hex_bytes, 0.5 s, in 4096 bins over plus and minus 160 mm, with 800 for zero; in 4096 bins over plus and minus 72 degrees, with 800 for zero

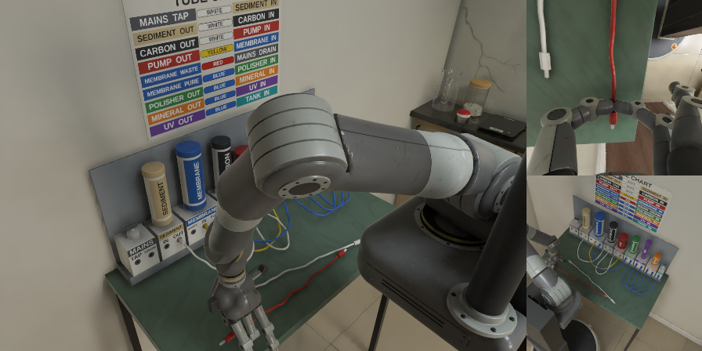R -62 817 563, 4 100 -6, 65 -7 -75, 0, tips 0 -13 158, 30 99 174, 0 9 158, -30 103 173. Base. Camera 1715, 0 55 84, 100 0 0

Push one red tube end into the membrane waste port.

8078156EC800800800FFF8008077F18007EC8058007F47F88007D3813800800800
